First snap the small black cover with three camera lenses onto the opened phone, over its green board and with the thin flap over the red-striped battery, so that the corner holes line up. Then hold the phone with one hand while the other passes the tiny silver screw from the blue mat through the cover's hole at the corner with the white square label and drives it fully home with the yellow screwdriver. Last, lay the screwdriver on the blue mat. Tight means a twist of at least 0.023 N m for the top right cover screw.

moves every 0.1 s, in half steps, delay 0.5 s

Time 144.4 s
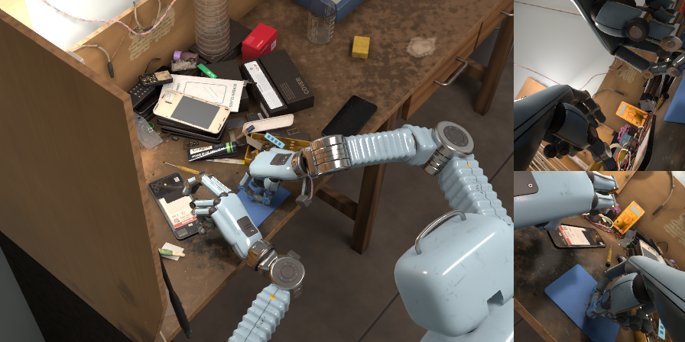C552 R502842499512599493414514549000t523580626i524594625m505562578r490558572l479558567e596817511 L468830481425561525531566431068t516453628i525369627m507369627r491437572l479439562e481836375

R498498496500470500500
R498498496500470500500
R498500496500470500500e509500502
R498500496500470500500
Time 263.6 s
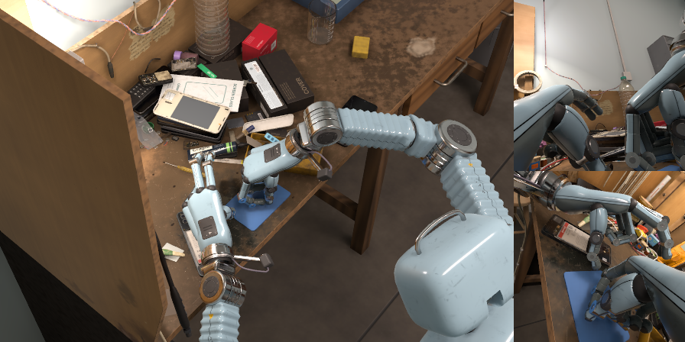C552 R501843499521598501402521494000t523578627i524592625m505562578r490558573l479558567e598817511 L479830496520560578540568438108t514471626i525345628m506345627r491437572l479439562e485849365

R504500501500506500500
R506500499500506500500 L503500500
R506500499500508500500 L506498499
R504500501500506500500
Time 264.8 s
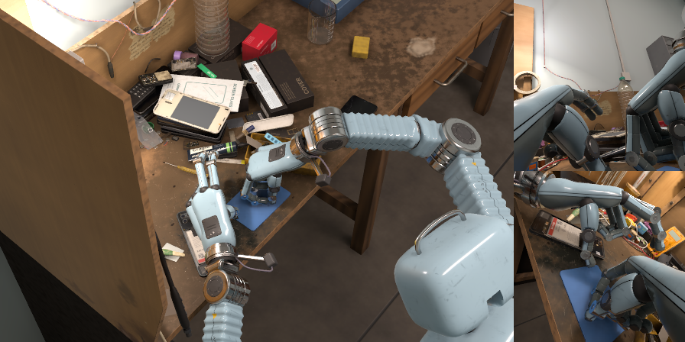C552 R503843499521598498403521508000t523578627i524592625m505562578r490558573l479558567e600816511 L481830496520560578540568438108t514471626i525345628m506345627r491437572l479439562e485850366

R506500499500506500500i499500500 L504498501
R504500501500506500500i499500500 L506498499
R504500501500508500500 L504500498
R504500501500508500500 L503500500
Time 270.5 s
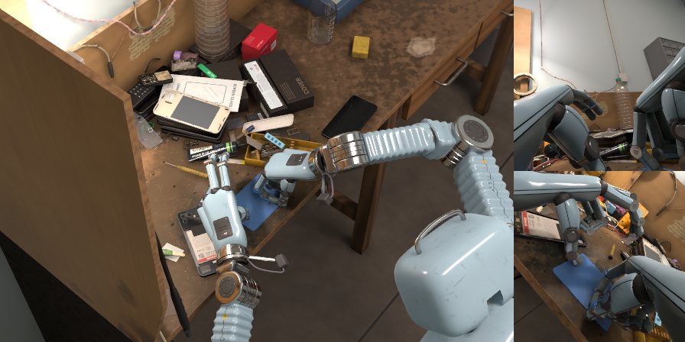C552 R510843498513599494411514543000t523579627i524593625m505562578r490558573l479558567e606814512 L486830496520560578540568438108t514471626i525345628m506345627r491437572l479439562e486852366

R500500500502500501500
R500498500502500504500
R502498501502500504500
R502500501503500505500
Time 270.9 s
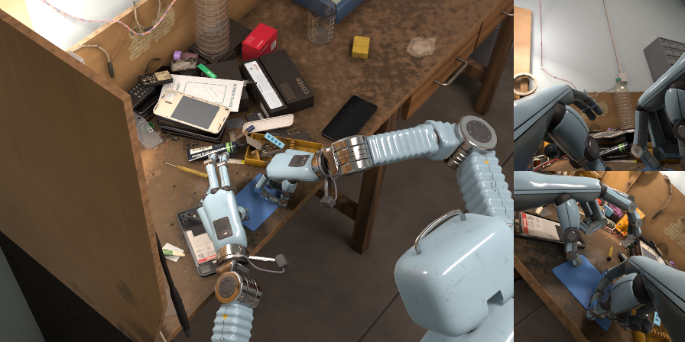C552 R510843498510599495410511543000t523579627i524593625m505562578r490558573l479558567e608815513 L486830496520560578540568438108t514471626i525345628m506345627r491437572l479439562e486852366

R501500498503500505500
R501498498502500504500
hold
hold
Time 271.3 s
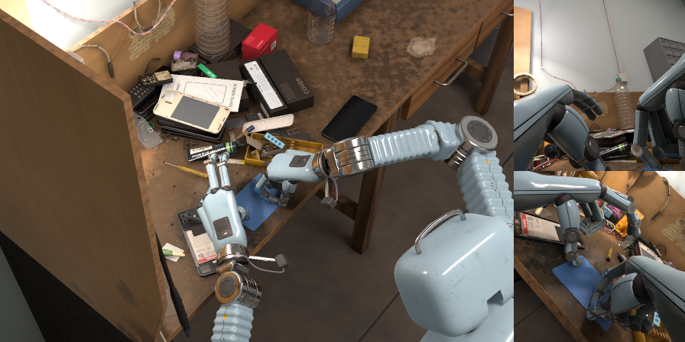C552 R510843499508600496410509543000t523579627i524593625m505562578r490558573l479558567e608815513 L486830496520560578540568438108t514471626i525345628m506345627r491437572l479439562e486852366

hold
hold
hold
hold
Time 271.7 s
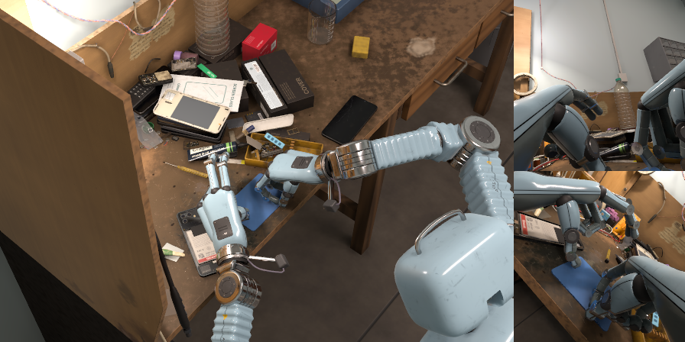C552 R510843499505600498410505543000t523578627i524593625m505562578r490558573l479558567e610816513 L486830496520560578540568438108t514471626i525345628m506345627r491437572l479439562e486852366

R502500501502500501500
hold
hold
hold
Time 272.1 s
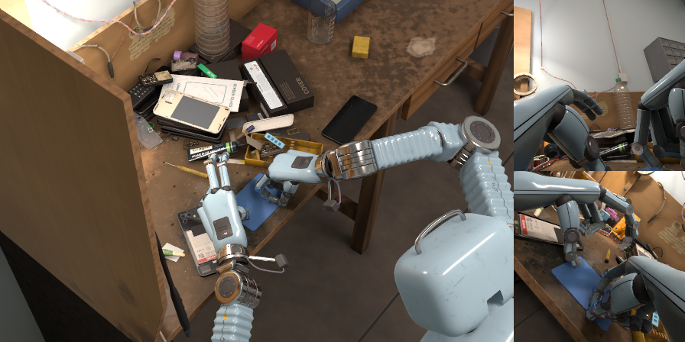C552 R510843499505600498410505543000t523578627i524593625m505562578r490558573l479558567e610816513 L486830496520560578540568438108t514471626i525345628m506345627r491437572l479439562e486852366

hold
hold
hold
hold
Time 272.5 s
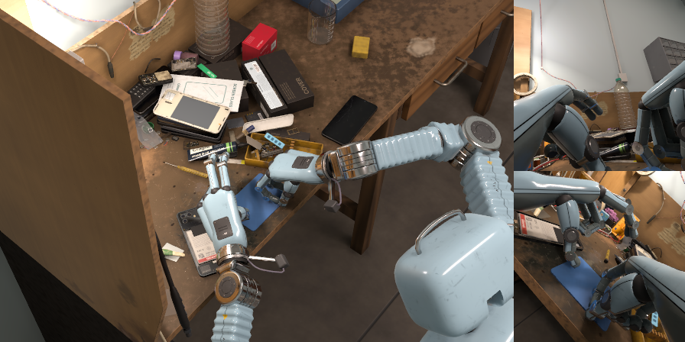C552 R510843499504600498410505543000t523578627i524593625m505562578r490558573l479558567e610816513 L486830496520560578540568438108t514471626i525345628m506345627r491437572l479439562e486852366

hold
hold
hold
hold
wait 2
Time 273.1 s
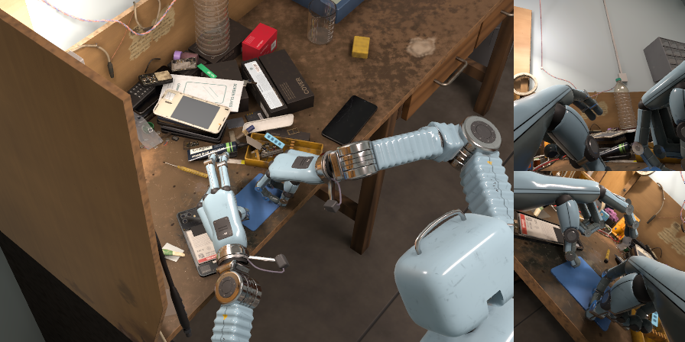C552 R510843499504600498410505543000t523579627i524593625m505562578r490558573l479558567e610816513 L486830496520560578540568438108t514471626i525345628m506345627r491437572l479439562e486852366

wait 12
R501500498
R501500498500500503500
R503500497
R503500497502500504500
R503500497503500505500
R503498497503500505500e510496500
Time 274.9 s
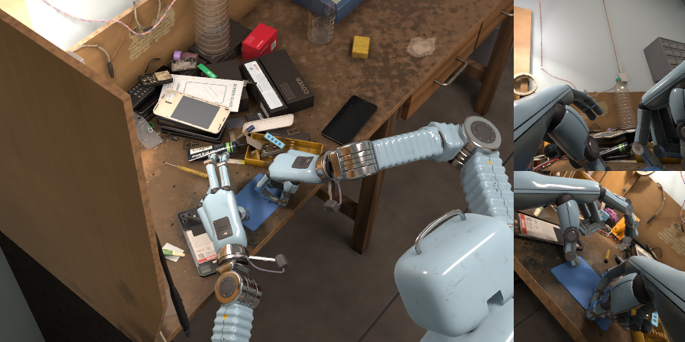C552 R511843499504600498410505543000t523579627i524593625m505562578r490558573l479558567e610816513 L486830496520560578540568438108t514471626i525345628m506345627r491437572l479439562e486852366

Re507494501
hold
R500500500
Rt500502500
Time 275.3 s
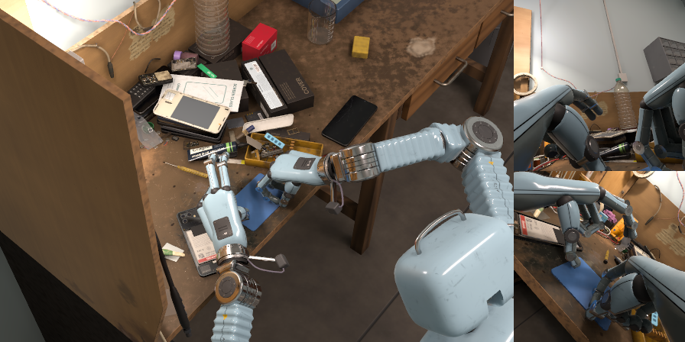C552 R511843499502600499410502543000t523579627i524593625m505562578r490558573l479558567e611816513 L486830496520560578540568438108t514471626i525345628m506345627r491437572l479439562e486852366

Rt500501500
hold
hold
Rt500501500
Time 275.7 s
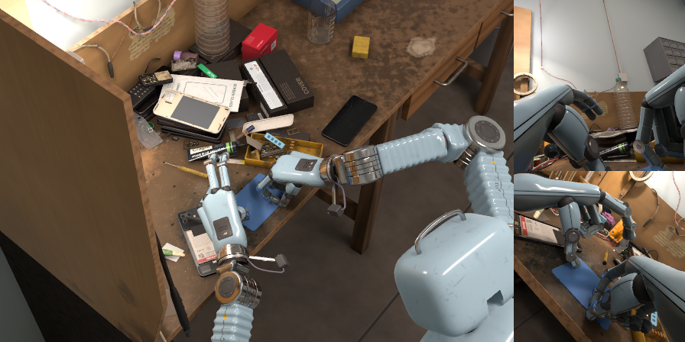C552 R511843498500600500410500543000t523579627i524593625m505562578r490558573l479558567e613815513 L486830496520560578540568438108t514471626i525345628m506345627r491437572l479439562e486852366

hold
hold
hold
hold
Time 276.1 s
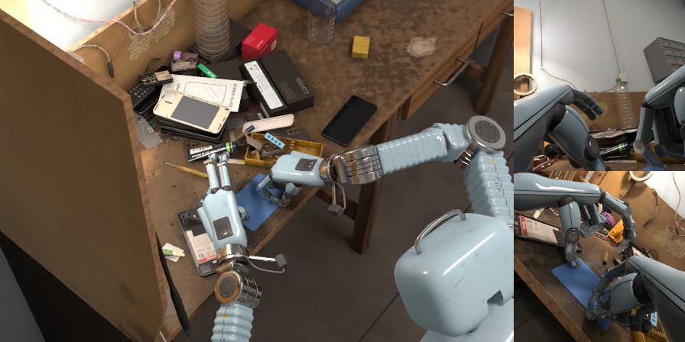C552 R511843498500600500410500543000t523579627i524593625m505562578r490558573l479558567e613815513 L486830496520560578540568438108t514471626i525345628m506345627r491437572l479439562e486852366

hold
hold
hold
hold
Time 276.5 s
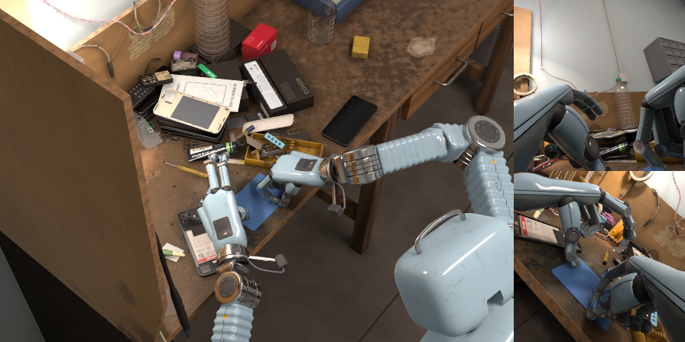C552 R511843498500600500410500543000t523579627i524593625m505562578r490558573l479558567e613815513 L486830496520560578540568438108t514471626i525345628m506345627r491437572l479439562e486852366

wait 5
R502498501
R502496501
R500496500
R498496499
R500496500
hold
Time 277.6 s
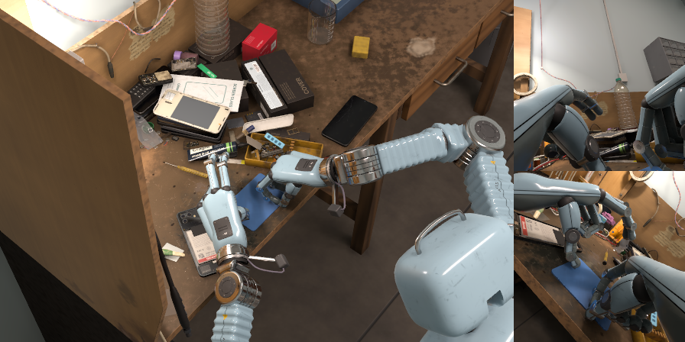C552 R511843498500600500410500543000t523579627i524593625m505562578r490558573l479558567e613815513 L486830496520560578540568438108t514471626i525345628m506345627r491437572l479439562e486852366

hold
R498498499
hold
hold
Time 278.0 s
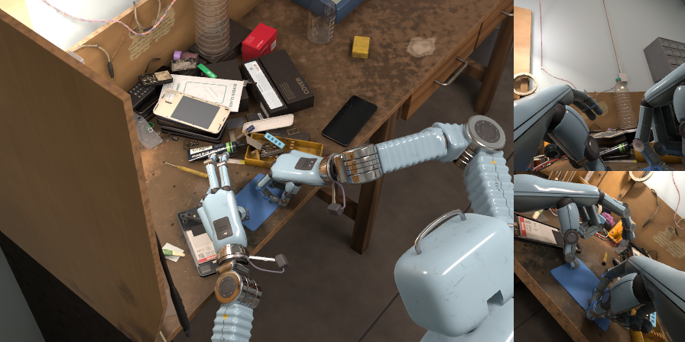C552 R511842499500600500410500543000t523579627i524593625m505562578r490558573l479558567e612815513 L486830496520560578540568438108t514471626i525345628m506345627r491437572l479439562e486852366

hold
R500496500 L488498493500494500500
R494494501498496499500 L474496484500488500500
R484492500497490495500 L457496473500480500500
R473492499496486492500 L441494465502474501500
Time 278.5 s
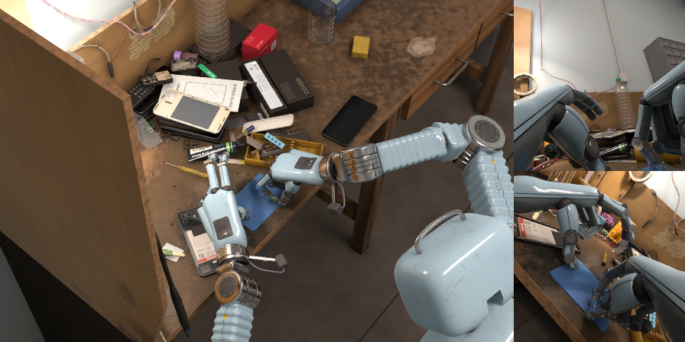C552 R510842499500600500410500543000t523579627i524593625m505562578r490558573l479558567e612815513 L486830496520560578540568438108t514471626i525345628m506345627r491437572l479439562e486852366

R460492496499478492500 L433496462500470500500
R450496496500470490500 L433496462500470500500e507514488
R443498495500468490500 L435496463500470500500e506512489
R441498494500466490500 L436496464500470500500e507512495
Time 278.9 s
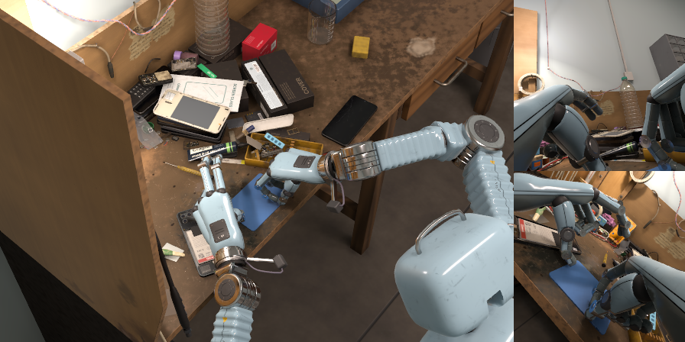C552 R510841499501600499409501541000t523579627i524593625m505562578r490558573l479558567e612815513 L482829494515560579543568441108t514471626i525345628m506345627r491437572l479439562e486853365

R441498494501466493500 L452500474500478500500
R441498494501466493500 L470506483500486500500
R439500492500466490500 L485512493
R439498492500466490500 L497512497
